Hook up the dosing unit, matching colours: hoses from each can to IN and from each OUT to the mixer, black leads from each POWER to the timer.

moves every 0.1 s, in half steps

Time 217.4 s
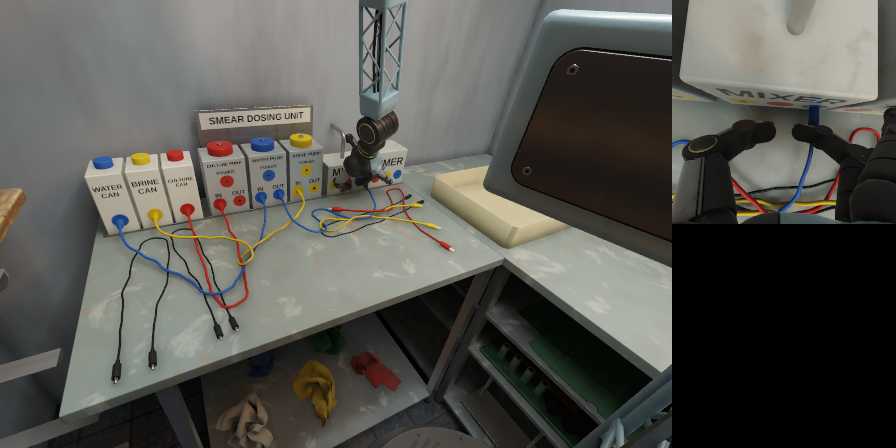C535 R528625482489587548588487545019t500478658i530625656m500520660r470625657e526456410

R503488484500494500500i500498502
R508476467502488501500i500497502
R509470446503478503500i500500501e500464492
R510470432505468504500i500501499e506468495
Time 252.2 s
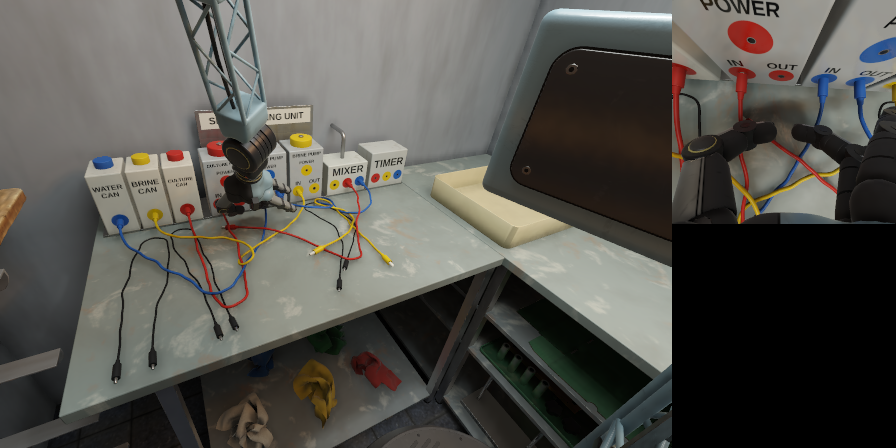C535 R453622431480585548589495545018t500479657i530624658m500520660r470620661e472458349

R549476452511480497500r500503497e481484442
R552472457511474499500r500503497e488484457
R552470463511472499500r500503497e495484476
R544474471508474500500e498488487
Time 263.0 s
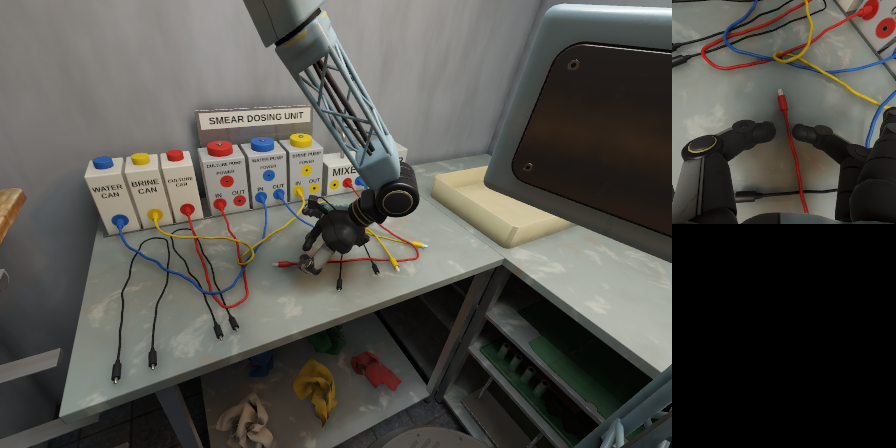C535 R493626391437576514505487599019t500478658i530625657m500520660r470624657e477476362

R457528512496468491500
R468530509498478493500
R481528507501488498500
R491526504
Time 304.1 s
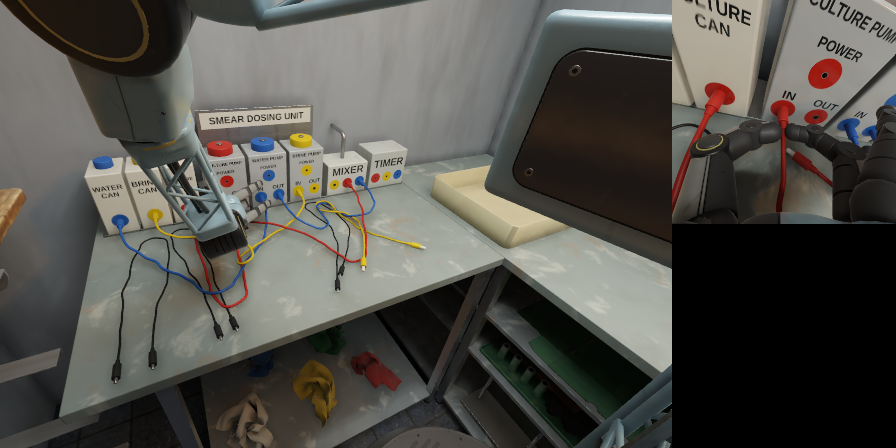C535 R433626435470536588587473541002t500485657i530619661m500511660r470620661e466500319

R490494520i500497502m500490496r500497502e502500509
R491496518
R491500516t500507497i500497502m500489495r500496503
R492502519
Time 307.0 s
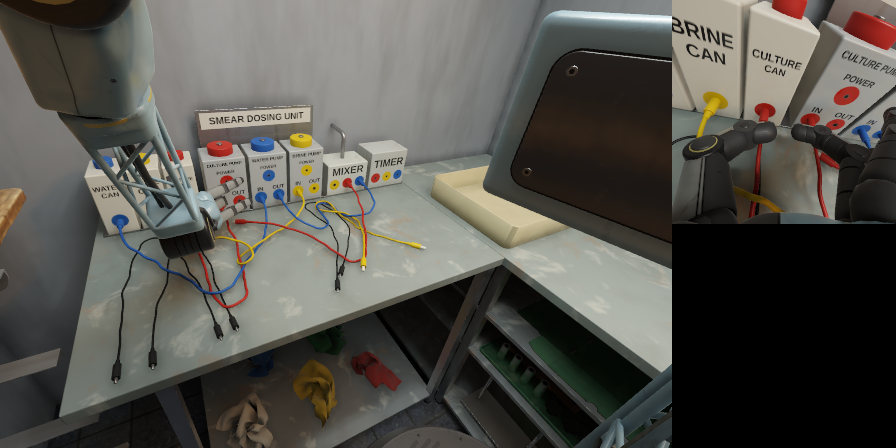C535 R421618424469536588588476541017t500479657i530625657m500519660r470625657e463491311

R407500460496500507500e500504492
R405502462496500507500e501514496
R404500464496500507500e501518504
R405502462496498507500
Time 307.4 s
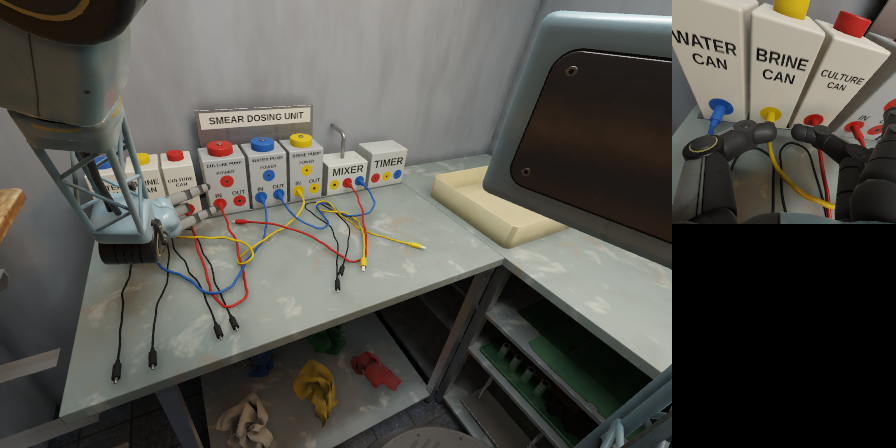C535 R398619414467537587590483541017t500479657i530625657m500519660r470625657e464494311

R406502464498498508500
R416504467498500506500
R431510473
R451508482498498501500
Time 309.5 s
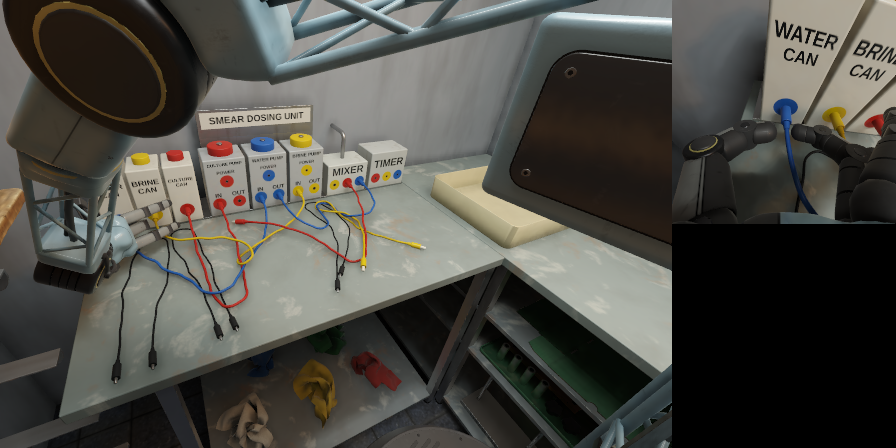C535 R377626407466536587589485542017t500479657i530625657m500519660r470623658e468511317

hold
R500500500500500500500m500495500
R500500500t500503500m500495500
Rt500503501m500495500
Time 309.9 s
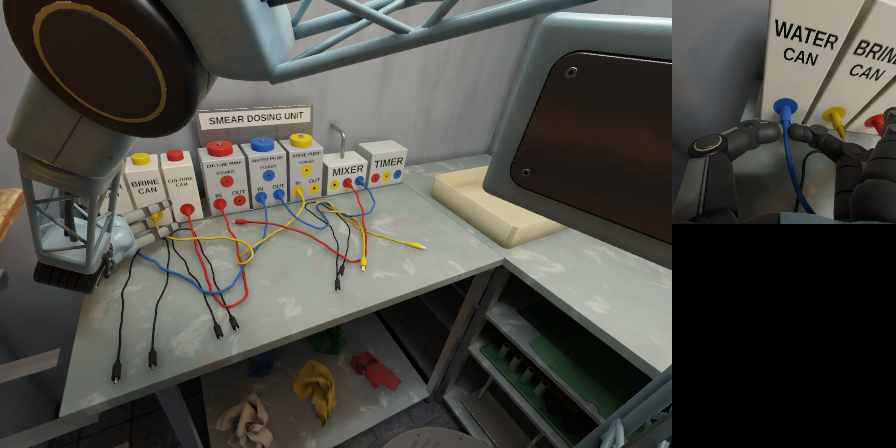C535 R377626407466537587589485542007t500484657i530625657m500514660r470626656e468511317

Rt500503501m500495500
Rt500504500m500499499
Rt500504500
Rt500505499m500500499
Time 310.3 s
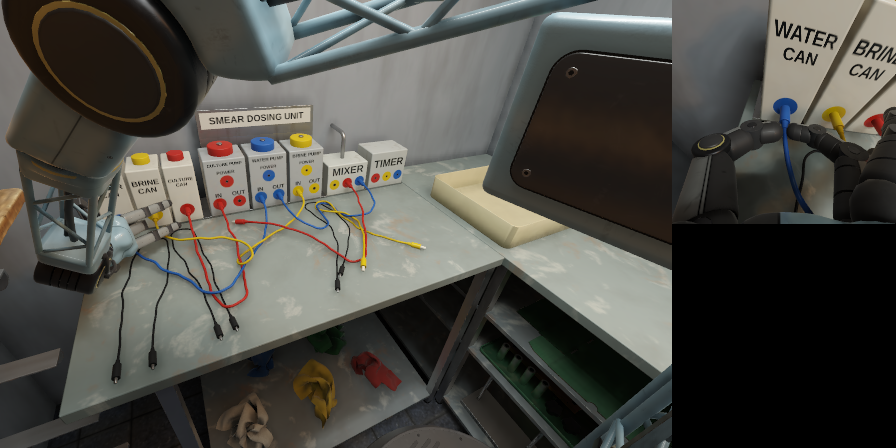C535 R377626406466537586589485542004t500487658i530625657m500514661r470625656e468511317

hold
Rt500505499
Rt500503498i500499501m500494497r500499501
Ri500497503r500497502
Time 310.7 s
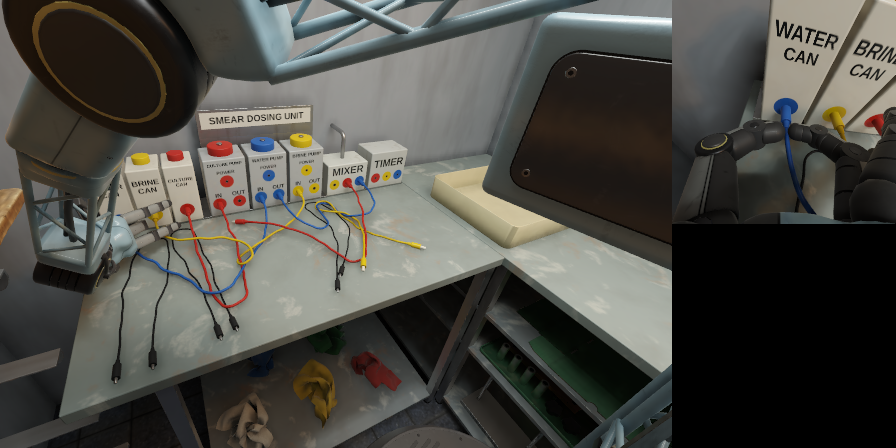C535 R377626406466537587589485542002t500489658i530625657m500515661r470626656e468511317

Ri500496504m500493497r500496503
R498498506i500495505r500496504
R497498510i500495504r500495505
R496496515i500498502
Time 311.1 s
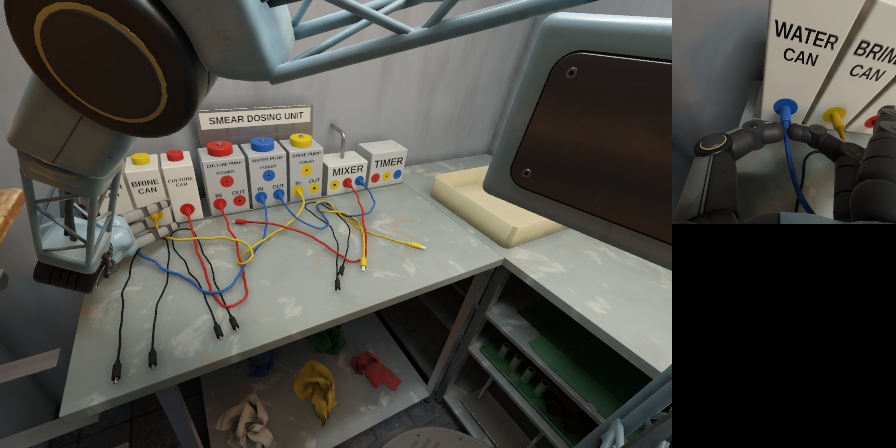C535 R377626407466537586589485542002t500489658i530620661m500514660r470623659e468511317

R494494521r500497502
R492494521t500504498i500499501m500493497
R489494518i500500499m500492497
R489498516t500505498m500491497r500502498
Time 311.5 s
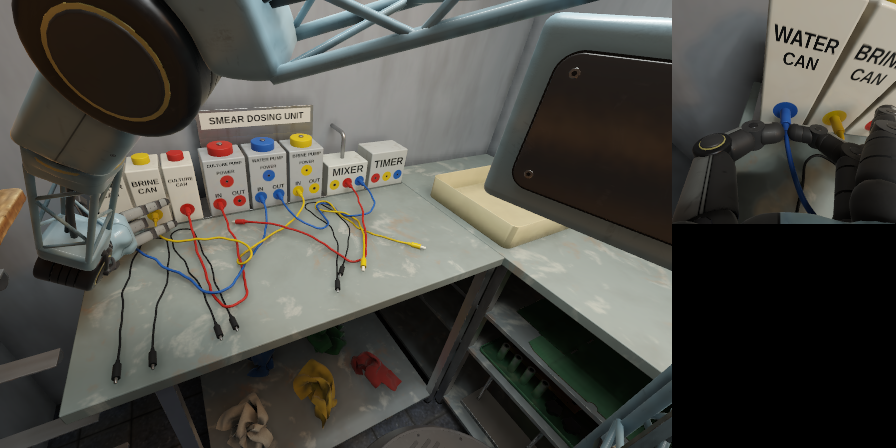C535 R377626408466537586589484542003t500488657i530619662m500514659r470617664e468511319

R493502517i500501499m500490496
R497504518t500506498i500497502m500489496
R498502520
R496498520i500495504m500488496r500502498
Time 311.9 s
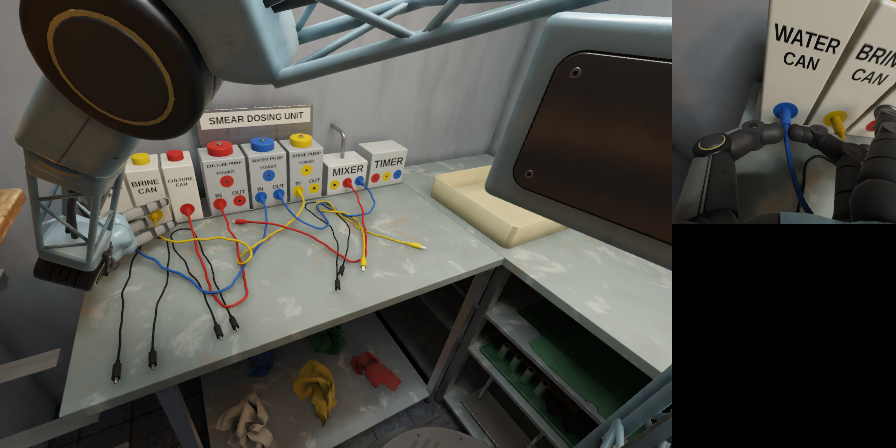C535 R376626408466536587589484542003t500488656i530617663m500514659r470616664e469512319

R494494519t500507497m500487495
hold
R494498519t500508497i500498501m500486494r500502498
R497498512
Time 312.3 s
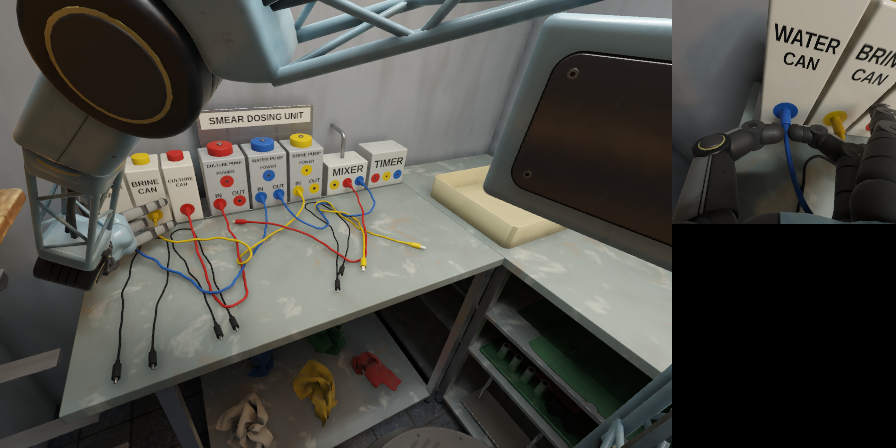C535 R376626408466537587589484542003t500488656i530614666m500514659r470615665e468512319

R500498506t500509496i500498501m500484493e500500494
R501498504
Rt500510495i500499501m500483492r500503498
hold
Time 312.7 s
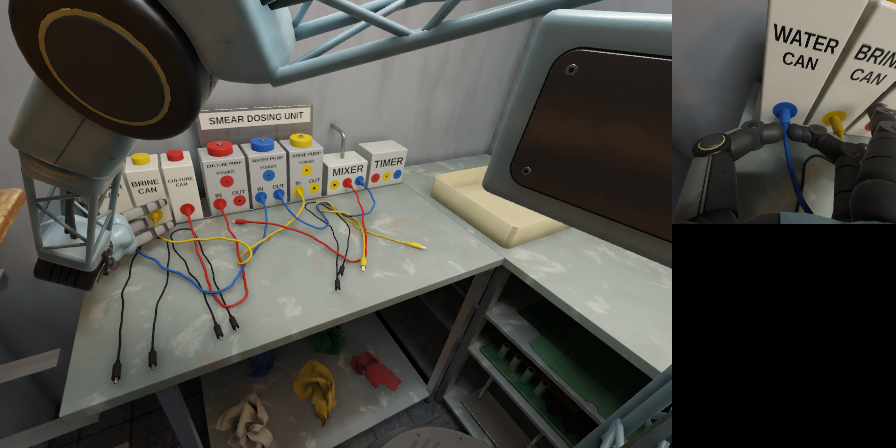C535 R377626408466537587589484542002t500488657i530612667m500513660r470614666e468512318

Rt500511494i500498501m500482490
hold
R498500506t500512494i500498501r500500499
R501500504t500506496i500503498m500487493r500502498
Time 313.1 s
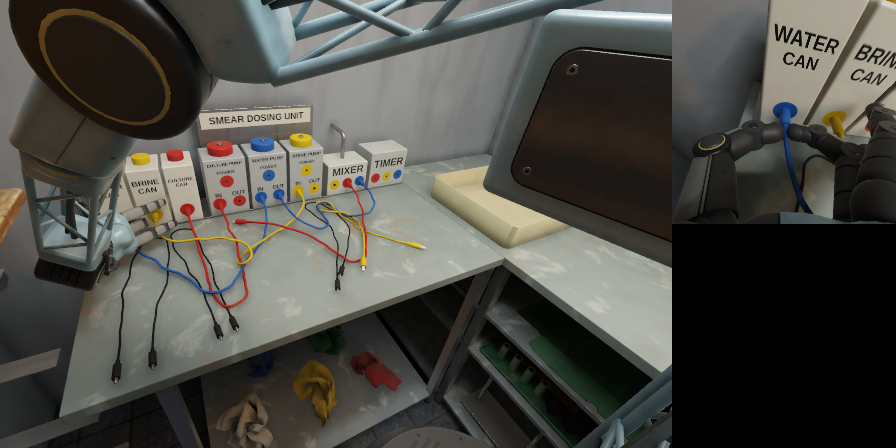C535 R377626408465537586589484542002t500488657i530610668m500513660r470615665e468512317

R504500501t500497499i500509494m500498498r500505496
Rt500490500i500512492m500507500r500505496
Rt500489501i500511492m500509501r500506495
R501498498t500490501i500507494m500509501r500507493
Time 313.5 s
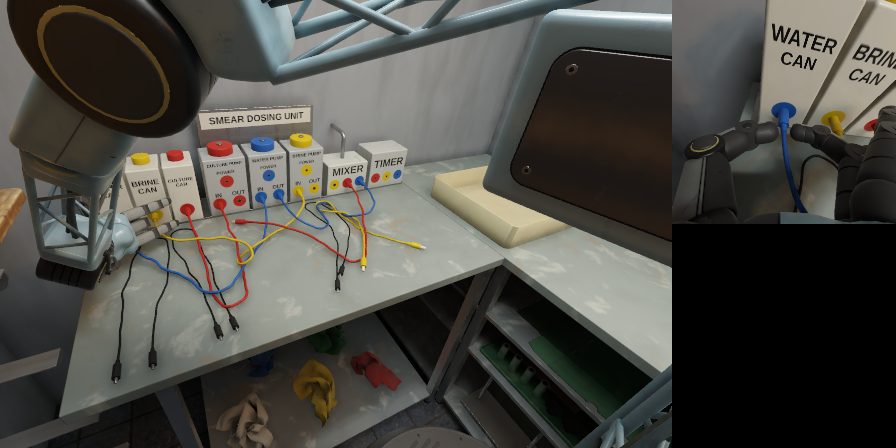C535 R377626408466537586589484542016t500479658i530623659m500519660r470620661e468511317

R501494496t500495501m500504501r500508492
R509482490501500502500t500498500m500501500r500508492
R521468485503500503500i500504497r500504496
R548458487509500505500r500500501
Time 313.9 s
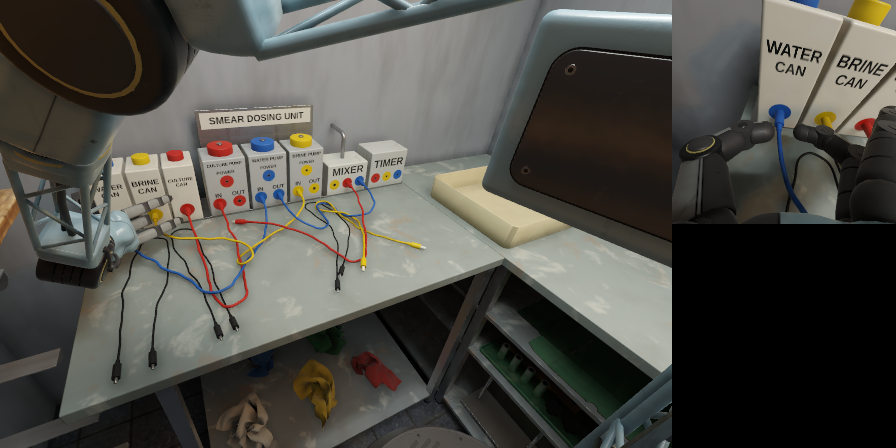C535 R380621406464534587589485542022t500476658i530623659m500522660r470627654e466506314

R576458495515500506500t500501500i500503497r500498503
R602466509518500509500e492476435
R616472517520502510500e498492441
R625482520515500506500e500500450
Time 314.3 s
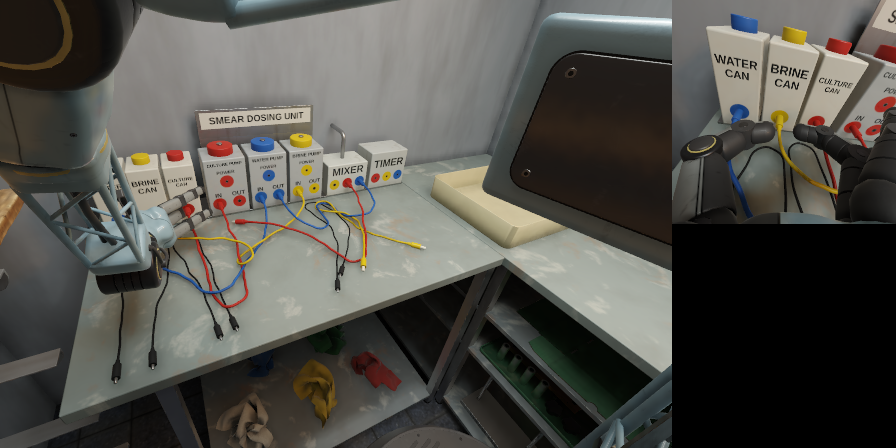C535 R403614408462521590590486541021t500477658i530625657m500522660r470624658e464499301

R623490520505494504500e500490465
R613498519493490496500e497478482
R599504519482488489500e496468486
R591508518477486485500e495462503
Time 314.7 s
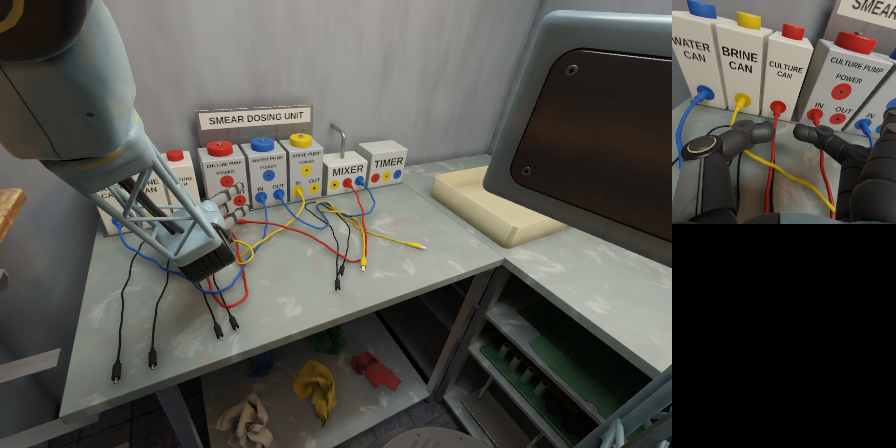C535 R424613411456527586586486549021t500477658i530625657m500522660r470623658e464494295

R583506516474486482500e493450531
R575504516472486481500e492432556
R573506515471486479500
R571506514469484476500
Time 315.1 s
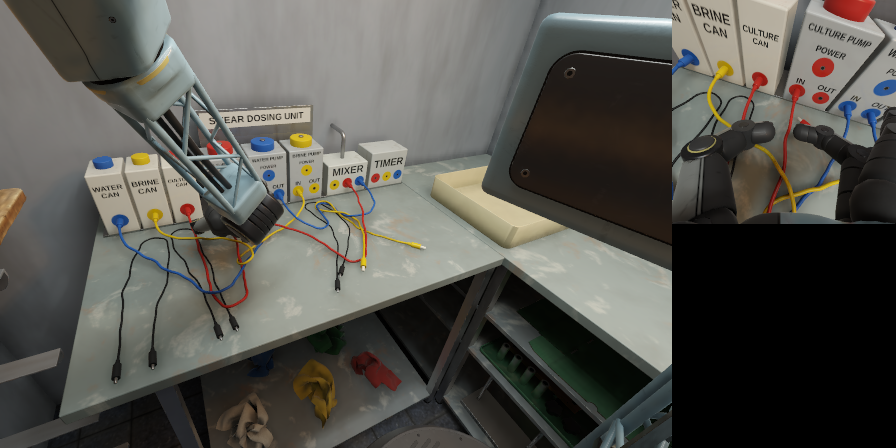C535 R443615414452552571577485562021t500477658i530625657m500522660r470623658e462481305

R571504514468484474500
R570504516468484474500e518416616
R568504516467484471500
R566506515468484468500
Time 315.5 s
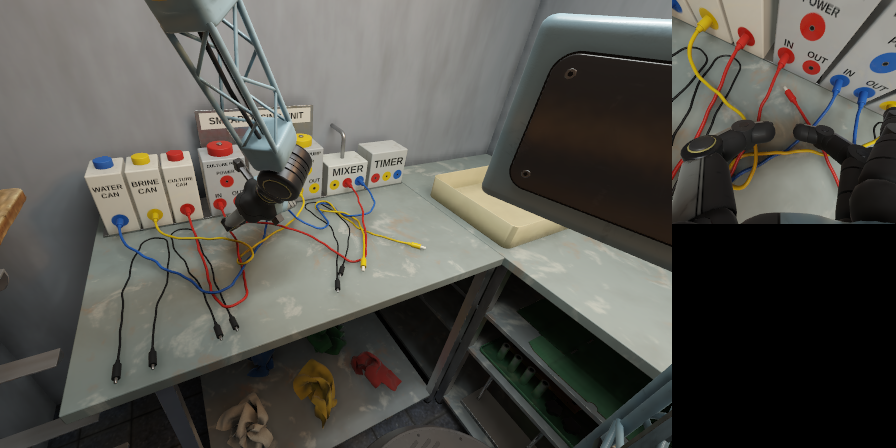C535 R458617417459575551566487574021t500477658i530625657m500522660r470623658e466464329

R565508519470484468500
R565512519471484471500e555436625
R566514517474486474500e561448620
R566520517480490477500e556470606
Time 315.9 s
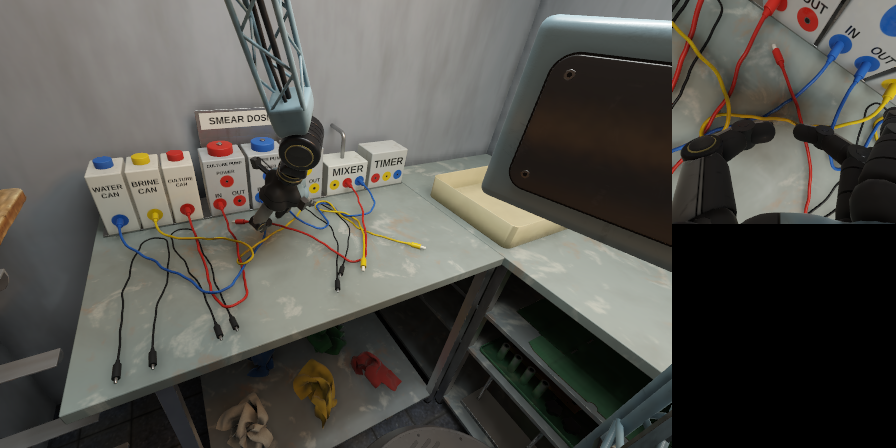C535 R472620419470589533557489581021t500477658i530625657m500522660r470623658e476452354

R562524516486492483500
R542520512492496491500
R521512506
R506504502
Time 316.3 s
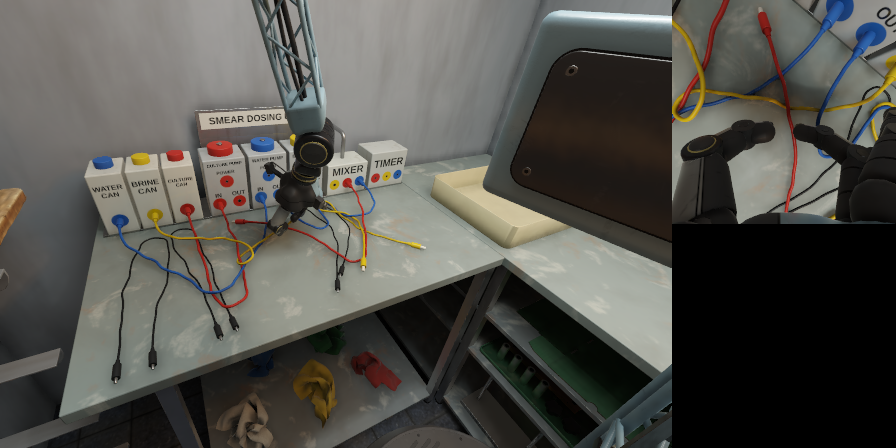C535 R482625421476593527553490584021t500477658i530625657m500522660r470623658e482451365

R502502501
hold
hold
hold
R510516503500494500500
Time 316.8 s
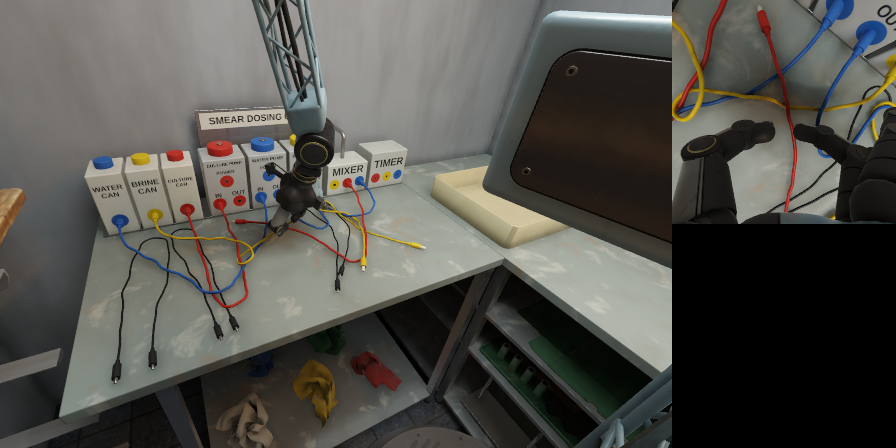C535 R482625421476593526553490584021t500477658i530625657m500522660r470623658e482452366

R519532508500490500500
R522538511500490500500
R519536508500490500500
R513530504e498532506
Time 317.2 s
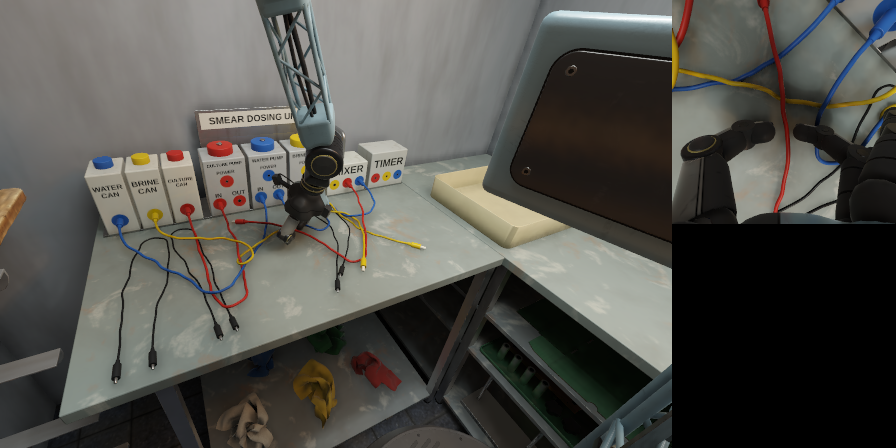C535 R486633423475594524546490588021t500477658i530625657m500522660r470623658e483459370

R508520502e498524501
R502512501m500499500e498510499
Re497506497
R500502500r500502498
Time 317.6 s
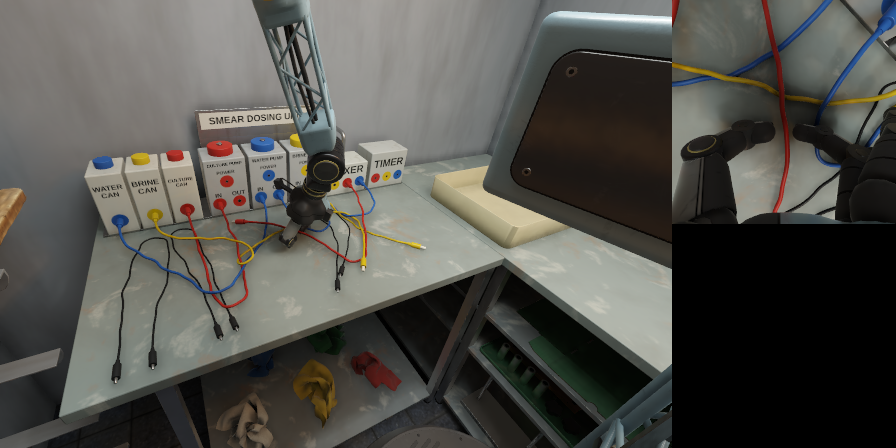C535 R487635423474594524546490588020t500477658i530625657m500521660r470624658e483463370

hold
Rr500502497
Rr500503497
Rt500501501m500498500r500502498
Rt500504500m500495500r500502498
hold
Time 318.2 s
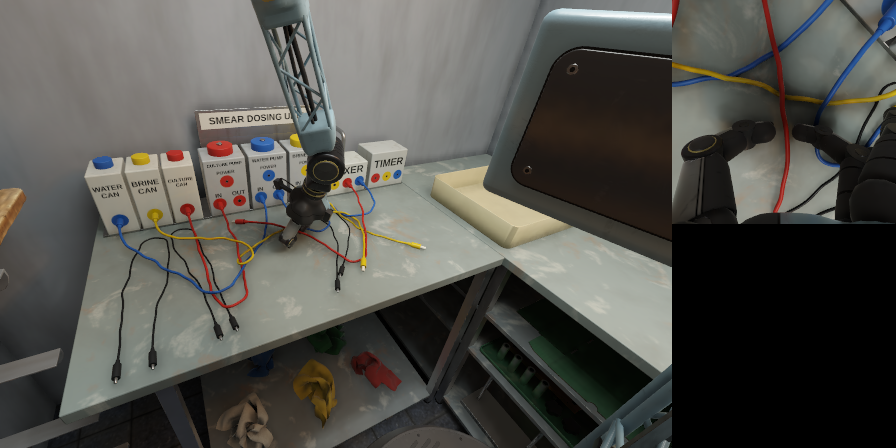C535 R487635423475594525546490588018t500478658i530625657m500519660r470623658e483463369

Rt500504500m500495500
Rt500504500m500495500
Rm500495500
Rt500503500m500495500
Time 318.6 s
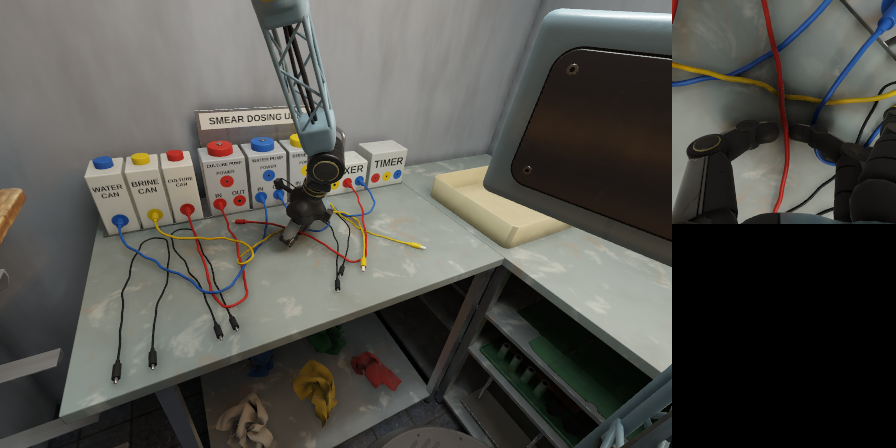C535 R487635423475594525546489588008t500482658i530625657m500514660r470622659e483463369

Rt500504500m500494500
Rt500504500m500494499
Rt500504500m500494499
R500500500t500504500m500494499
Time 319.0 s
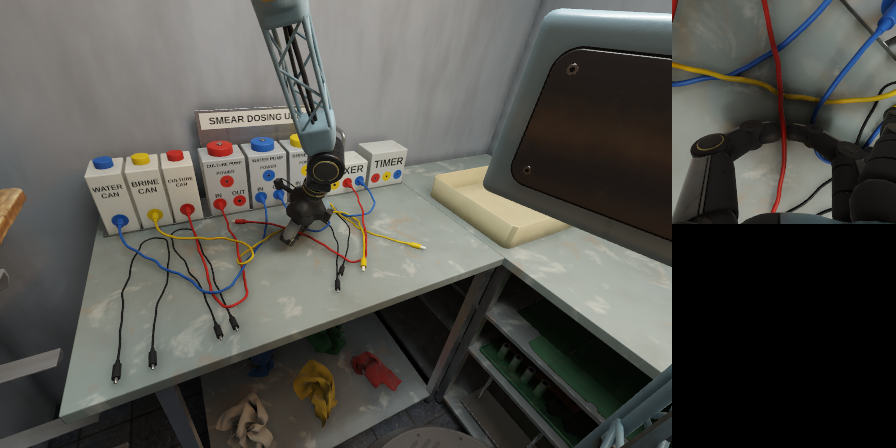C535 R487635423475594525546489588000t500486658i530625657m500509661r470622659e482463369

R502492499t500504500
R503480497t500501499m500497498
R503472497t500504497i500496503m500493495r500500499
R506470495t500506496i500493506m500489493r500497503
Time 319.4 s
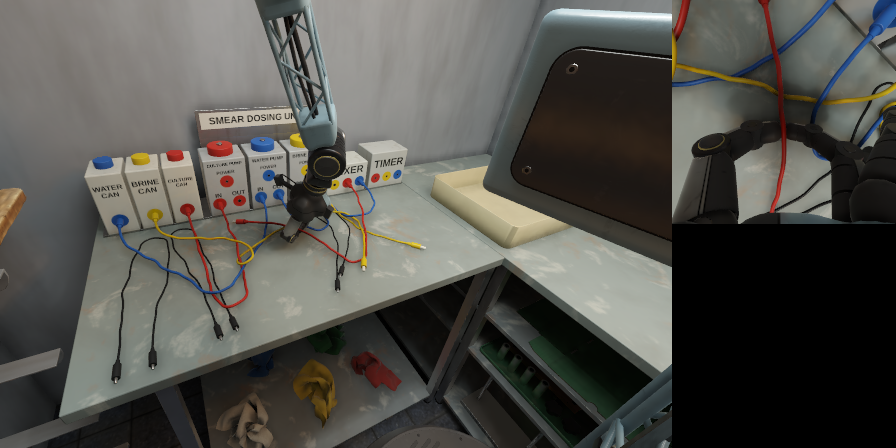C535 R487632423474593525546490588000t500486658i530624657m500509661r470621660e483459369

R510470493500498500500t500507496i500493506m500488493r500493505
R515472486i500492506r500493506
R524476474498494499500i500492506r500492506e494480484
R530480463498492499500i500492506r500492505e490486478
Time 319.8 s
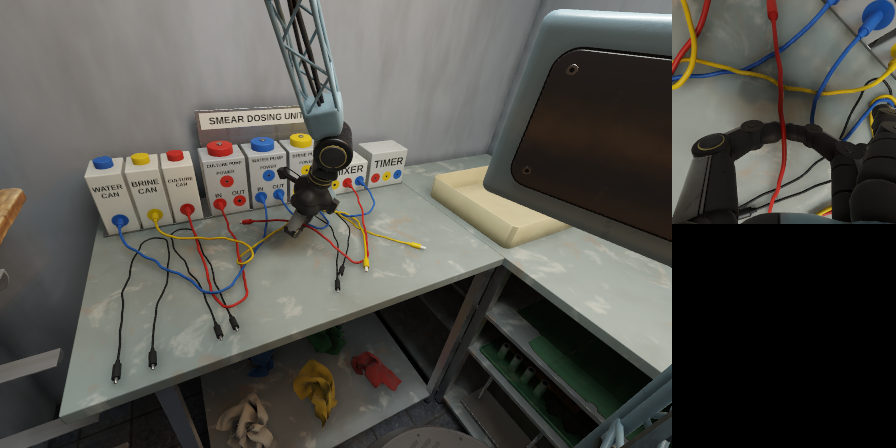C535 R491626419474594524544490589000t500487658i530615665m500509660r470613667e483454367

R536484456500492500500i500492505r500493505
R541486454500490500500i500492505
R543490454500490500500i500492505r500495503
R544494457501490502500i500492505r500499500e488514484
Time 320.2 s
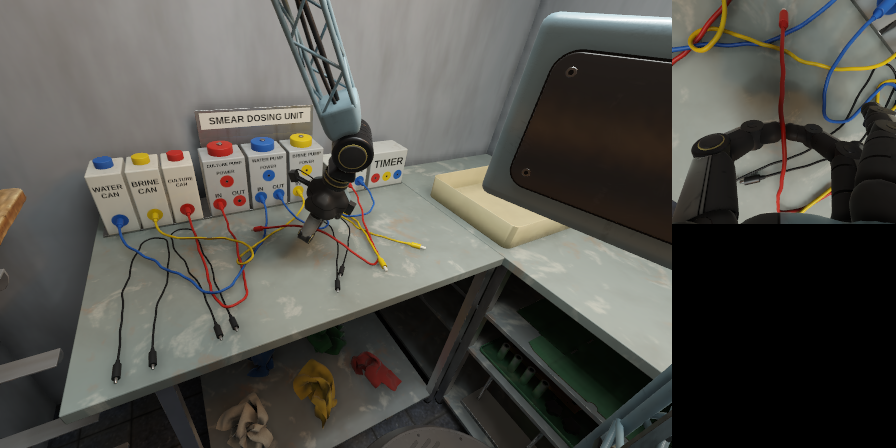C535 R499623409472594522538490592000t500487658i530605671m500509660r470606672e481452363

R547500460501488502500i500492504r500501499e489526488
R552506463501488502500r500499500e491534495
R554508464501488504500i500496502r500496502e492538500
R554508464501488504500i500497501
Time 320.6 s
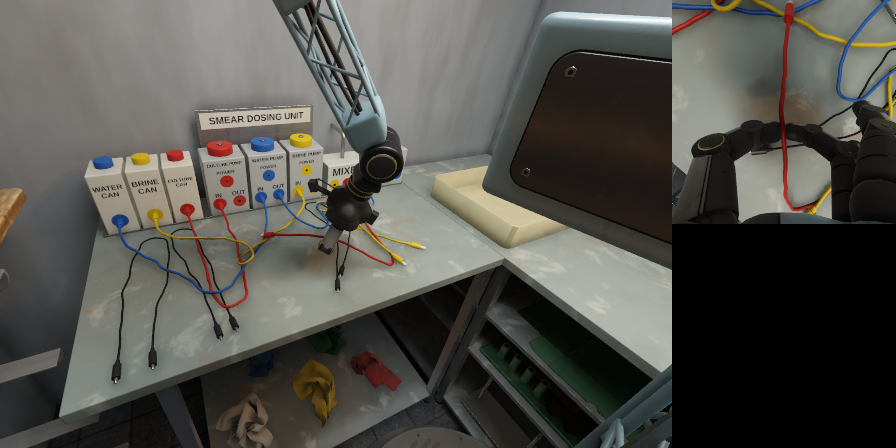C535 R508623402469593521531489594000t500487658i530598675m500509660r470604672e478459361

R554508466503488505500i500497501r500495502
R553510468503488505500r500496502e498550508
R548512470501488502500r500496502
R541516473501490502500r500496502
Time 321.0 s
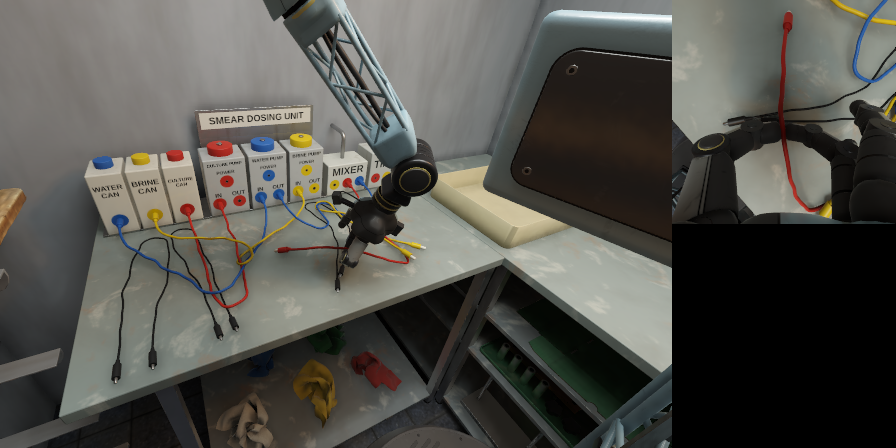C535 R521625394464591519521488597000t500487658i530594676m500509660r470598675e478469363

R529522479501492502500
R520526489
R512524493499498502500r500498500
R507522496e500530500
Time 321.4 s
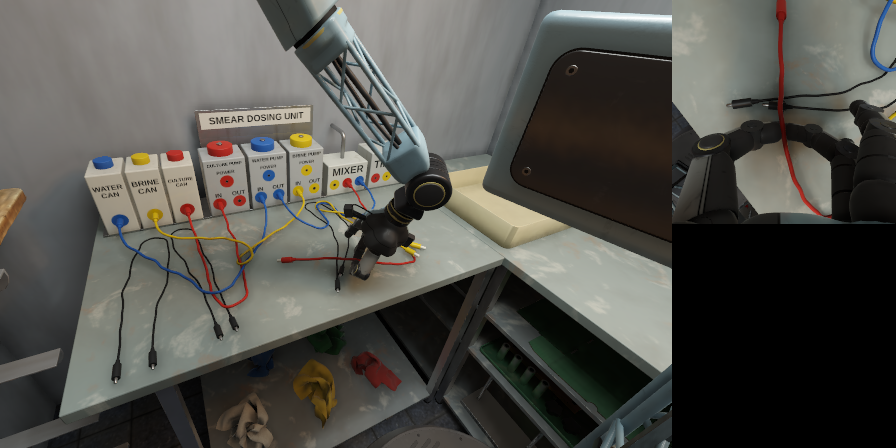C535 R525630391463591518518488598000t500487658i530594676m500509660r470596676e479478365

R502514499500498500500e497518495
R501506498e497504497
R502502499
hold
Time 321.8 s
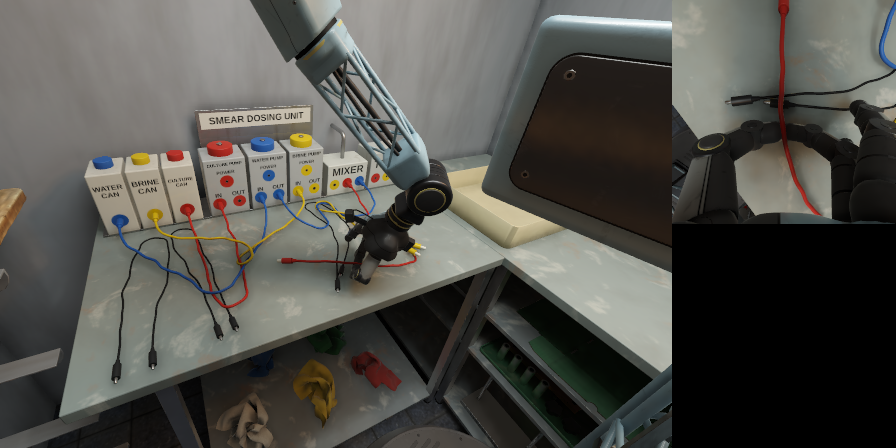C535 R526632390462591518516488598000t500487658i530594676m500509660r470594676e479481365

hold
hold
Rt500505497i500503499m500490495r500503499
Rt500500499i500514493m500499498r500513494
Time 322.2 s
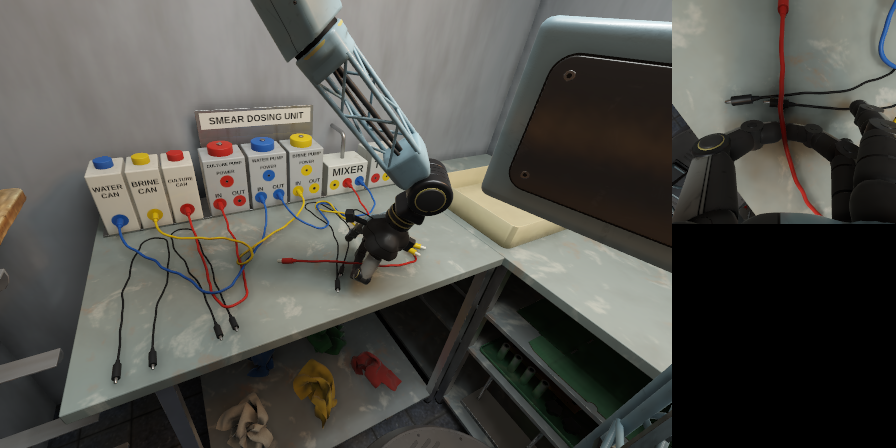C535 R526632390462591518517488598000t500487658i530595676m500509660r470595676e479481365

Rt500494500i500519489m500508499r500522488
Rt500492500i500521487m500511500r500521487
Rt500491501i500518487m500512501r500516489
Rt500495501i500512491m500506501r500511491
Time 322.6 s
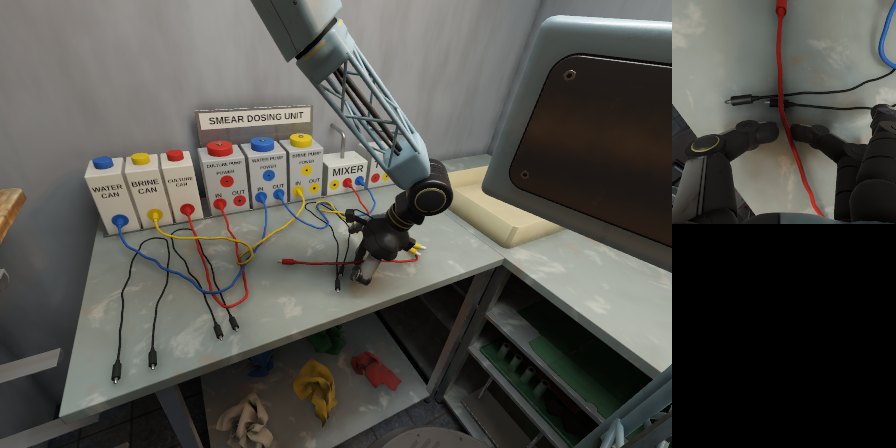C535 R526632390462591518517488598011t500482658i530615665m500516660r470615664e479481365

Rt500498500i500507494r500507494
hold
Rr500504496
hold
R500498500
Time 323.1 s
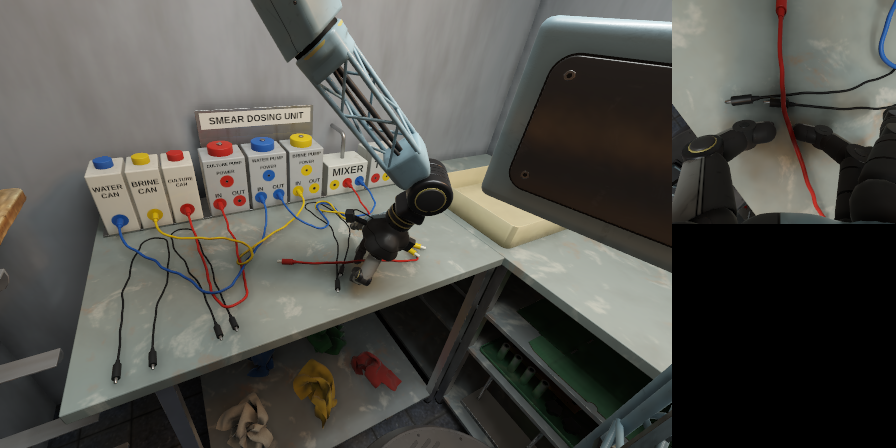C535 R526632390462591518517488598019t500478658i530624657m500520660r470622659e479481365

R500496500
R496488499
R490472497499500502500
R478458498500500506500e492464491
